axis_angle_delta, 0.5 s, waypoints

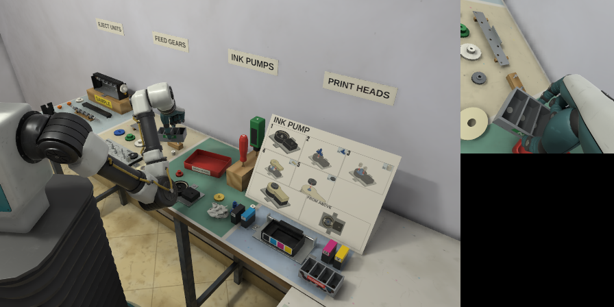R 463 -303 153, 0 0 -100, 100 0 0, 31, tips 14 17 124, 13 81 125, 6 45 62, -10 43 56, -22 42 51. Base. Camera -638 -648 803, 83 9 -55, 10 -99 -2

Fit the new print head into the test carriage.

position: -0.1 -0.3 0.0; rotation: 0.76 -0.62 -0.21 0.2; gripper: 1.6; thumb: 0.4 4.3 -1.6; index: 0.8 -4.7 -1.7; middle: 0.0 0.0 0.0; ring: 0.0 -0.1 0.0; little: 0.0 0.0 0.0
base: -2.8 -3.6 -12.4
